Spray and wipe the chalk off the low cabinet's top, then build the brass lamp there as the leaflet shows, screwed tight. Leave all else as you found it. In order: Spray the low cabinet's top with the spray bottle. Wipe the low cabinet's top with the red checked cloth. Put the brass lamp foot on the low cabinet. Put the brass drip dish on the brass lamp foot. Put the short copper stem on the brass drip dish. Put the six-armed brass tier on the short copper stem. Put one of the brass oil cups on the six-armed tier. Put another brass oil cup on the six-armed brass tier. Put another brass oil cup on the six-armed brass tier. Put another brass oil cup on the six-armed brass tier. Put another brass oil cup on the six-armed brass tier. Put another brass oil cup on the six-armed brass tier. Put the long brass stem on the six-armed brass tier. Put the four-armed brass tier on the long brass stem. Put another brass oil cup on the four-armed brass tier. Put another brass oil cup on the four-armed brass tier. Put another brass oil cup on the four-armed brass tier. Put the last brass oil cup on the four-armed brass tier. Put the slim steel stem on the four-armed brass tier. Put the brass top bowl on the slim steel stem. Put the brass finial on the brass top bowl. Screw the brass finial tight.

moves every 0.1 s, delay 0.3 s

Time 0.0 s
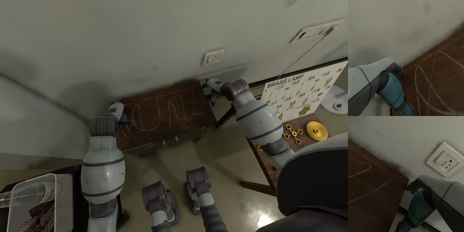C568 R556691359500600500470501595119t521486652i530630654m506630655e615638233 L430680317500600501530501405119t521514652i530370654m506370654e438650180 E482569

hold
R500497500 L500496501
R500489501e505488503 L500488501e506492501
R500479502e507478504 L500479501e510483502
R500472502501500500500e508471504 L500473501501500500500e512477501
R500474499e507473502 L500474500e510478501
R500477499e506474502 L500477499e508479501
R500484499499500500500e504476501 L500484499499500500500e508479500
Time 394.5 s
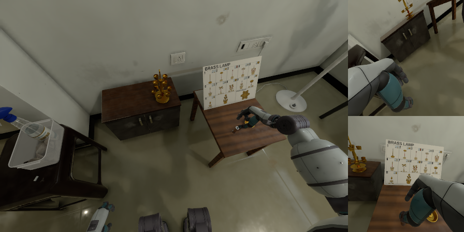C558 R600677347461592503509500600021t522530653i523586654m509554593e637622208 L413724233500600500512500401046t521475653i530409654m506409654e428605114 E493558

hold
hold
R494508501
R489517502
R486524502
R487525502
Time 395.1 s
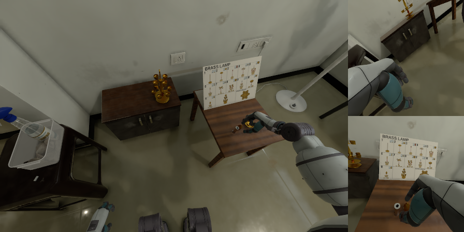C558 R607682343462593504511500599021t522530653i523586654m509554593e637621202 L413724233500600500512500401046t521475653i530409654m506409654e428605114 E493558

R490522502
R495518500
R499509500
hold
hold
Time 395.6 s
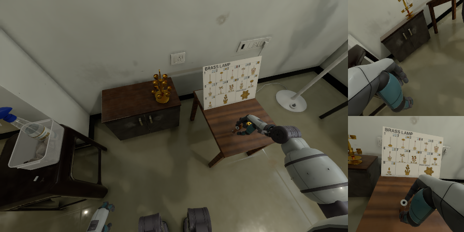C558 R601692344462593504511500599021t522530653i523586654m509554593e632626204 L413724233500600500512500401046t521475653i530409654m506409654e428605114 E493558

R500500500t500501500
Rt500504500i500496500
hold
Rt499504500
Rt500503500i501496500
Rt500503500
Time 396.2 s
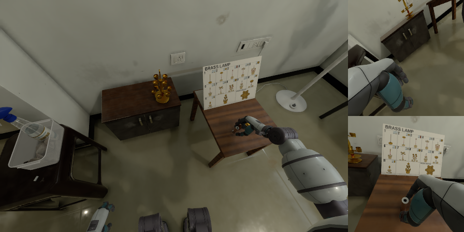C558 R601695344462593504511500599019t522531653i523586654m509554593e631627204 L413724233500600500512500401046t521475653i530409654m506409654e428605114 E493558

Rt500503500i500496500
Rt500503500i500496500
Rt500503500
Rt500503500i501496500
Rt500503500i501496500
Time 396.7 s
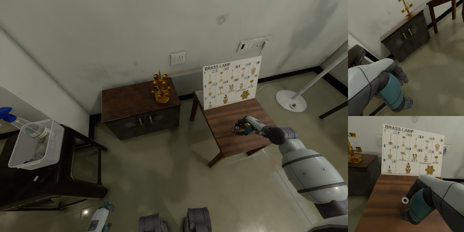C558 R601695344462593504511500599011t522536653i524580655m509554593e631627204 L413724233500600500512500401046t521475653i530409654m506409654e428605114 E493558

Rt500503500i501496500
Rt500503500i500496500
Rt500501500i500498500
Rt500505498i500494498m500500498
Rt501510497i502490496m500499496
